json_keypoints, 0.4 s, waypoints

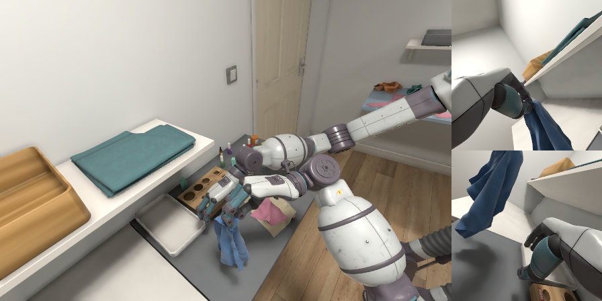R 866 142 108, 23 29 -93, 58 72 37, 55, tips 21 20 153, 30 96 154, 6 96 154. L 750 280 310, 58 46 -67, -53 -42 -74, 0, tips 22 -53 153, 30 -70 156, 6 -67 154. Base. Camera 632 605 755, 27 -78 -57, -96 -27 -9
{"right": {"points": [839.1, 107.0, 219.8, 844.6, 114.4, 94.4, 888.4, 168.7, 122.0], "thumb": [21.0, 20.2, 153.3], "index": [29.9, 95.8, 154.4], "middle": [5.8, 95.6, 154.3]}, "left": {"points": [680.5, 224.5, 390.8, 744.6, 275.5, 302.5, 755.2, 283.8, 317.3], "thumb": [21.6, -52.9, 152.6], "index": [30.4, -70.5, 155.6], "middle": [6.1, -66.6, 154.1]}, "base": [0.0, 0.0, 0.000]}

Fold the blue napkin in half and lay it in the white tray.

{"right": {"points": [844.9, 98.2, 225.3, 840.0, 113.5, 101.3, 884.2, 162.9, 125.7], "thumb": [21.5, 22.7, 153.3], "index": [29.9, 94.3, 154.3], "middle": [5.8, 95.1, 154.5]}, "left": {"points": [679.6, 231.5, 399.1, 744.0, 272.8, 306.2, 756.3, 280.2, 320.1], "thumb": [22.7, -64.4, 148.5], "index": [29.0, -59.7, 151.5], "middle": [6.4, -62.4, 152.0]}, "base": [-0.2, 0.0, 0.000]}
